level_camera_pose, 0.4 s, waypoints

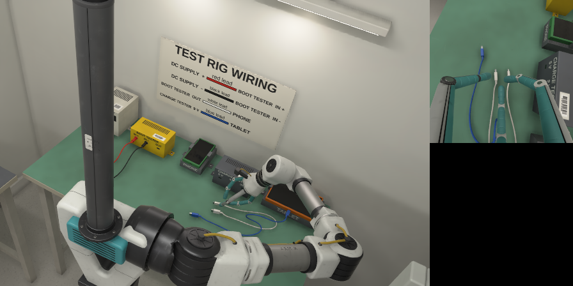R 227 1158 937, -44 88 19, 63 14 76, 26, tips 0 -31 199, 12 6 200, -11 7 199. Base. Camera 1233, 11 68 73, 99 -16 0
R557790484456588519563514576026t500500500i500500500m500500500 B500500500

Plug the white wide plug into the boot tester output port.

R558793484456589513530501595026t500501500i500500501
